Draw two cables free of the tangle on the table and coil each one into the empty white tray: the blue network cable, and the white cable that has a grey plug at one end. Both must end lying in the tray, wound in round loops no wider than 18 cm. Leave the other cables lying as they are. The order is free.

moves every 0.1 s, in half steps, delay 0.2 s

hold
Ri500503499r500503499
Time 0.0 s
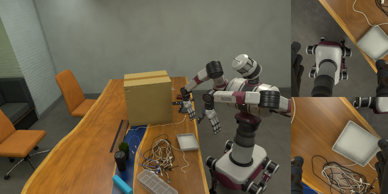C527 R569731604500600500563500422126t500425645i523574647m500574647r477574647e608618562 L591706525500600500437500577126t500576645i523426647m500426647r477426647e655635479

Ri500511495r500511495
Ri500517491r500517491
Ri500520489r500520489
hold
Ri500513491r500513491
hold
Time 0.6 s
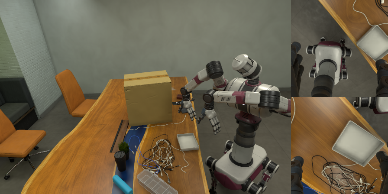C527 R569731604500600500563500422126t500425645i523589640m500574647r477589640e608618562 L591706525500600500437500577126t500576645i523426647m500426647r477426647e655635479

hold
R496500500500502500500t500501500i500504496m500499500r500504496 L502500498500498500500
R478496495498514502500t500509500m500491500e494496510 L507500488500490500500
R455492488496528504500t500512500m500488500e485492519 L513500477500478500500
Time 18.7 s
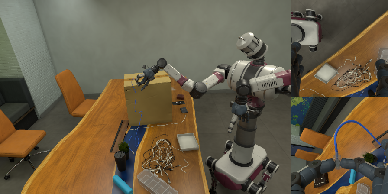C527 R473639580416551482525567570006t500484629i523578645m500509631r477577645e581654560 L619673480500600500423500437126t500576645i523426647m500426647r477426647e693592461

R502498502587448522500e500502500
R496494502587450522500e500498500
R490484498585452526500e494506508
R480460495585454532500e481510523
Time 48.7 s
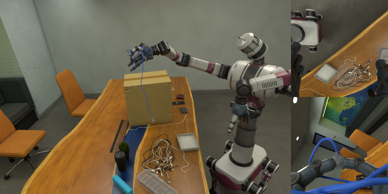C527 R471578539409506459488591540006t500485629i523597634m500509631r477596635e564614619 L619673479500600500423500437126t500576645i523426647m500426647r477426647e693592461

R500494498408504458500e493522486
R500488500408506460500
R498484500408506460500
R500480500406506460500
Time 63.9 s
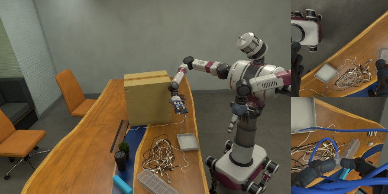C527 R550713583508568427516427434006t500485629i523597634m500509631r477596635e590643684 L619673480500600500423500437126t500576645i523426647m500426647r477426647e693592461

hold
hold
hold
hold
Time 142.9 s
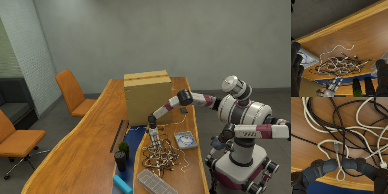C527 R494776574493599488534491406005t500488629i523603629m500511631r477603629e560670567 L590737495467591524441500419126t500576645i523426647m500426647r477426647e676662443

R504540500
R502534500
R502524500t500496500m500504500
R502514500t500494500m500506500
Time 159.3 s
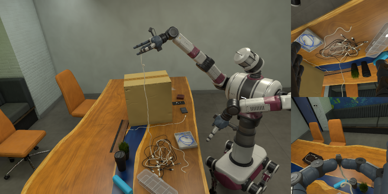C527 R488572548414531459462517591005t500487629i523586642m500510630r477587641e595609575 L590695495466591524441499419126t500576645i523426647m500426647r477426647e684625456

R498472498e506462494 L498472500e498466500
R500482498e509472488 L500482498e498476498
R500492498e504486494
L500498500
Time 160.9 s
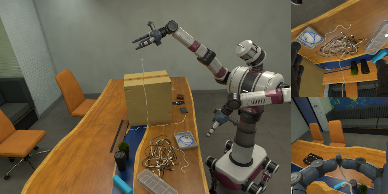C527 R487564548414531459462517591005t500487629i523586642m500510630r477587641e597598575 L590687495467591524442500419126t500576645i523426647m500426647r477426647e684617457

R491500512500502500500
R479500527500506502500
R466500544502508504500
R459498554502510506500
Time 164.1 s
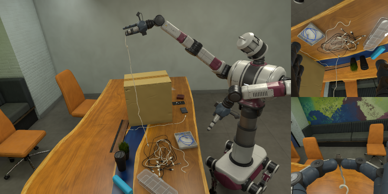C527 R464550590403521485486509599005t500487629i523586642m500510630r477587641e581588603 L591676495467591524442500419126t500576645i523426647m500426647r477426647e684606456

hold
hold
hold
hold
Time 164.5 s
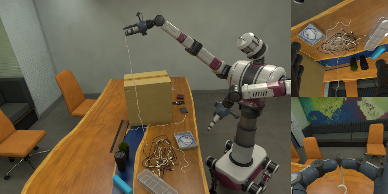C527 R464549590403521485486509599005t500487629i523586642m500510630r477587641e581588604 L590676495467591524442500419126t500576645i523426647m500426647r477426647e684606456

hold
hold
hold
hold
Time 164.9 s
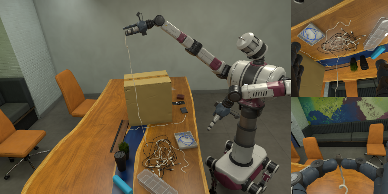C527 R464549590403521485486509599005t500487629i523586642m500510630r477587641e581588604 L590676495467591524442500419126t500576645i523426647m500426647r477426647e684606456

hold
hold
hold
hold
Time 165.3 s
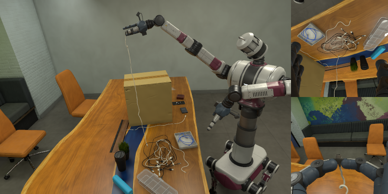C527 R464550590403521485486509599005t500487629i523586642m500510630r477587641e581588604 L590676495467591524442500419126t500576645i523426647m500426647r477426647e684606456

hold
hold
hold
hold
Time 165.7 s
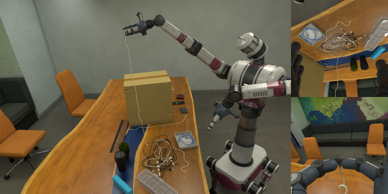C527 R464550590403521485486509599005t500487629i523586642m500510630r477587641e581588604 L590676495467591524442500419126t500576645i523426647m500426647r477426647e684606456

hold
hold
hold
hold
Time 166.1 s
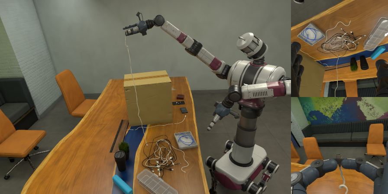C527 R464550590403521485486509599005t500487629i523586642m500510630r477587641e581588604 L590676495467591524442500419126t500576645i523426647m500426647r477426647e684606456

hold
hold
hold
Re504494502
hold
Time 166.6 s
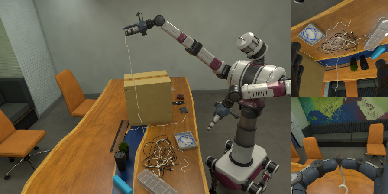C527 R464550590403521485486509599005t500487629i523586642m500510630r477587641e581588604 L590676495467591524442500419126t500576645i523426647m500426647r477426647e684606456

hold
Re506494504
R500500500
hold
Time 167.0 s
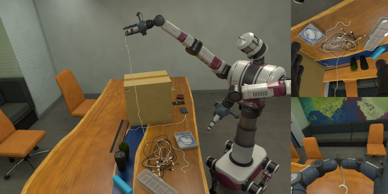C527 R464549590403521485486509599005t500487629i523586642m500510630r477587641e582587604 L591676495467591524442500419126t500576645i523426647m500426647r477426647e684606456

Re504494506
R500506496500498500500
R505518488
R513534477502496500500
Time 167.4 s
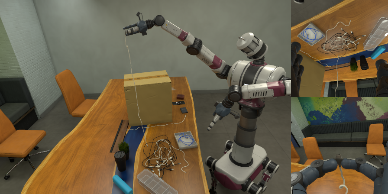C527 R464550590403521485486509599005t500487629i523586642m500510630r477587641e583586605 L590676495467591524442500419126t500576645i523426647m500426647r477426647e684606456

R520542463502492500500
R524536455502490500500e553466478
R526522453500490500500
R530508447500490500500
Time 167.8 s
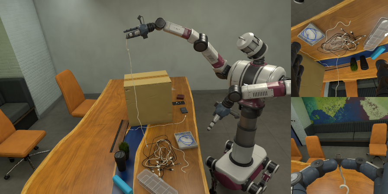C527 R466556585404521481482508598005t500487629i523586642m500510630r477587641e593578597 L591676495467591524442500419126t500576645i523426647m500426647r477426647e684606456

R535502440500488498500
R537502436500488498500
R537500438500488500500
R537500436500488500500
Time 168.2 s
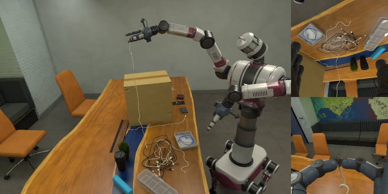C527 R471559575405520475476508597005t500487629i523586642m500510630r477587641e602574594 L590676495467591524442500419126t500576645i523426647m500426647r477426647e684606456

R539498436500488500500
R537500436500488498500
R535500438500490498500
R533504439500490500500
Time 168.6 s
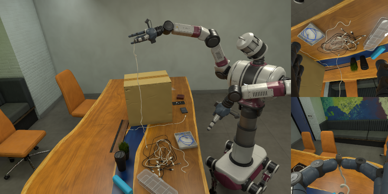C527 R480559559408520465466508594005t500487629i523586642m500510630r477587641e609571590 L590676495467591524442500419126t500576645i523426647m500426647r477426647e684606456

R533506441500488500500
R535512442500488500500
R533516443500488500500
R533520445500488500500
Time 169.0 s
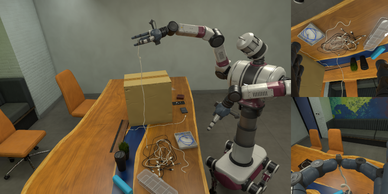C527 R487559546412521458459508591005t500487629i523586642m500510630r477587641e614571586 L590676495467591524442500419126t500576645i523426647m500426647r477426647e684606456

R534524448500490500500
R534528450500490498500e522492499
R536530450500490498500e520492501
R532526457500492500500e518494501
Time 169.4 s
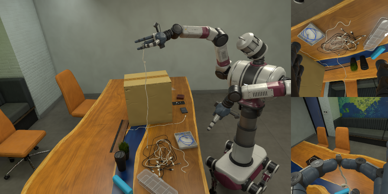C527 R495564534415520451452508587005t500487629i523586642m500510630r477587641e619569584 L590676495467591524442500419126t500576645i523426647m500426647r477426647e684606456

R524522467500494500500e514496501
R515514481e506498502
R506506492e502498502
hold
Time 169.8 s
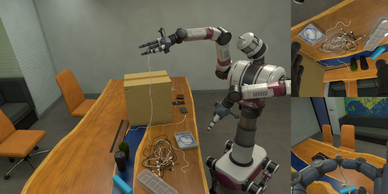C527 R501569524418521447447508584005t500487629i523586642m500510630r477587641e622568584 L591676495467591524442500419126t500576645i523426647m500426647r477426647e684606456

hold
hold
hold
hold
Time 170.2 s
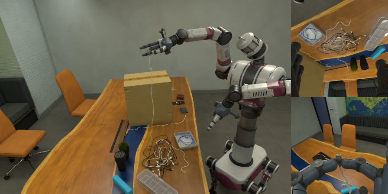C527 R502570523418521446447508584005t500487629i523586642m500510630r477587641e623568584 L590676495467591524442500419126t500576645i523426647m500426647r477426647e684606456

hold
hold
hold
hold
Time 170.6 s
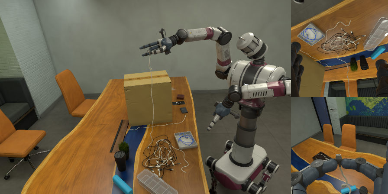C527 R502570523418521446447508584005t500487629i523586642m500510630r477587641e623568584 L590676495467591524442500419126t500576645i523426647m500426647r477426647e684606456

hold
hold
hold
hold
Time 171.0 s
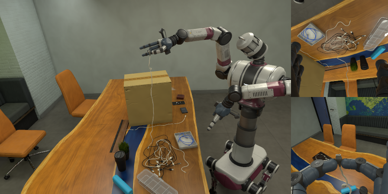C527 R502570523418521446447508584005t500487629i523586642m500510630r477587641e623568584 L590676495467591524442500419126t500576645i523426647m500426647r477426647e684606456

R506506490502494498500
R513514481504488496500
R521522469506482492500
R528528459509478488500
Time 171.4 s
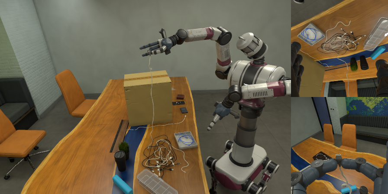C527 R503571522419522445445508583005t500487629i523586642m500510630r477587641e623568585 L590676495467591524442500419126t500576645i523426647m500426647r477426647e684606456

R532532457511476488500
R536534460511474488500
R540534468510474490500
R541534472510476492500
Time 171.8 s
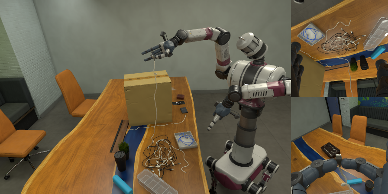C527 R508576514430530435434508575005t500487629i523586642m500510630r477587641e621568585 L590676495467591524442500419126t500576645i523426647m500426647r477426647e684606456

R543536476510476492500
R543536478510478490500
R535530482508482492500
R527522487506486494500
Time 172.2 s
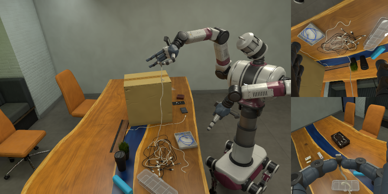C527 R517584508445540427422507562005t500487629i523586642m500510630r477587641e620568587 L590676495467591524442500419126t500576645i523426647m500426647r477426647e684606456

R514512495
hold
hold
hold
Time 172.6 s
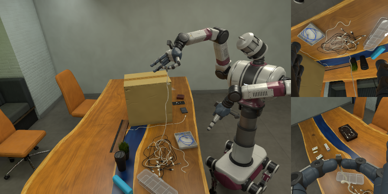C527 R523589505454545424417508555005t500487629i523586642m500510630r477587641e619567588 L590676495467591524442500419126t500576645i523426647m500426647r477426647e684606456

hold
hold
hold
hold
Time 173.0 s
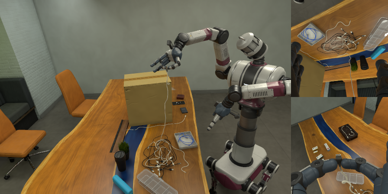C527 R523589505454545424417508555005t500487629i523586642m500510630r477587641e619567588 L590676495467591524442500419126t500576645i523426647m500426647r477426647e684606456

hold
hold
hold
hold
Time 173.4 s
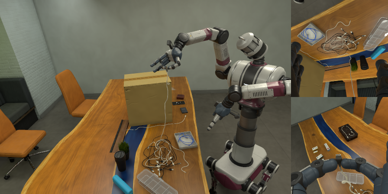C527 R523589505454545424417508555005t500487629i523586642m500510630r477587641e619567588 L590676495467591524442500419126t500576645i523426647m500426647r477426647e684606456

hold
hold
hold
hold
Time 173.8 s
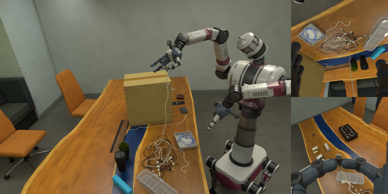C527 R523589505454545424417508555005t500487629i523586642m500510630r477587641e619567588 L590676495467591524442500419126t500576645i523426647m500426647r477426647e684606456

R498512492502500500500
R495528482504500498500
R491544470504498498500
R490554463504498498500
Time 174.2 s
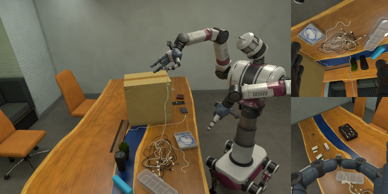C527 R523591504454546424417508555005t500487629i523586642m500510630r477587641e619568588 L591676495467591524442500419126t500576645i523426647m500426647r477426647e684606456

R490560465506500496500
R492562468506500496500
R493566474506500496500
R495566478506500496500
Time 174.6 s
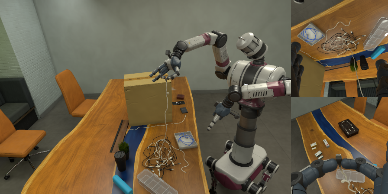C527 R521603497456550426417507555005t500487629i523586642m500510630r477587641e615572582 L590676495467591524442500419126t500576645i523426647m500426647r477426647e684606456

R497554484
R496540490504500498500
R498520496
hold
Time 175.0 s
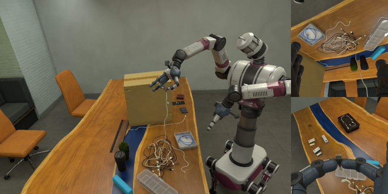C527 R520615492457554427417507555005t500487629i523586642m500510630r477587641e612576577 L590676495467591524442500419126t500576645i523426647m500426647r477426647e684606456

hold
hold
hold
hold
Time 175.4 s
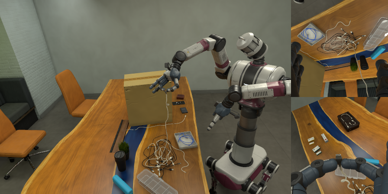C527 R519617492457555428417507555005t500487629i523586642m500510630r477587641e611577576 L590676495467591524442500419126t500576645i523426647m500426647r477426647e684606456

hold
hold
hold
hold
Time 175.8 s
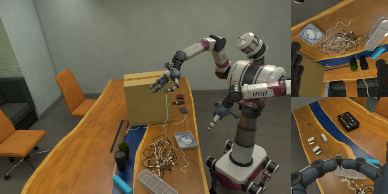C527 R519617492457555428417507555005t500487629i523586642m500510630r477587641e611577576 L590676495467591524442500419126t500576645i523426647m500426647r477426647e684606456

hold
hold
hold
R499498488496500502500
